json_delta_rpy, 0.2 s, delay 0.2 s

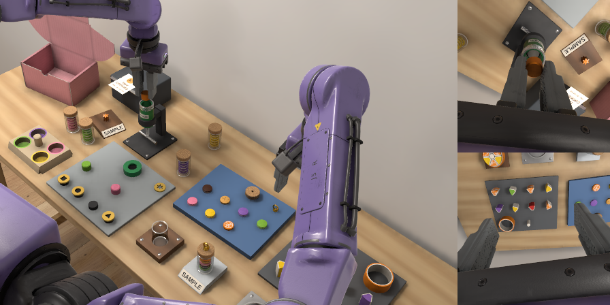R 440 -389 308, 0 0 -100, 0 100 0, 94. L 620 120 166, -1 0 -100, -34 94 0, 21. Base. Camera -163 -599 983, 62 38 -69, 57 -82 7

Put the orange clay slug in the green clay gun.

{"left": {"position": {"x": -0.5, "y": -1.0, "z": -10.2}, "grip": 0.20}}
